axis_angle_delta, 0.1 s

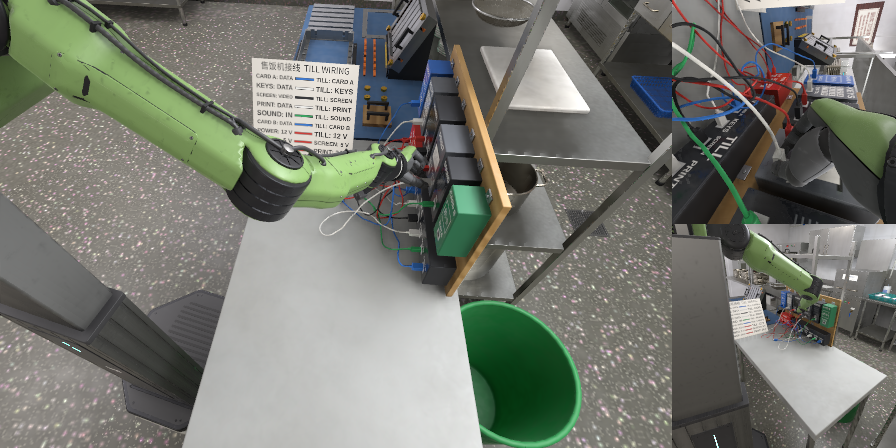R 400 -685 1026, 19 -76 -62, 96 27 -4, 2, tips 17 36 124, 16 61 125, 7 45 63, -10 43 56. Base. Camera -241 -636 1628, 59 16 -79, 29 -96 2

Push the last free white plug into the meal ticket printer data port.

position: 0.1 0.1 -0.1; rotation: -0.22 0.67 -0.71 0.7; gripper: 0.0; thumb: 0.0 0.9 -0.3; index: 0.1 -0.9 -0.3; middle: 0.0 0.0 0.0; ring: 0.0 0.0 0.0
base: 0.0 0.0 -0.1
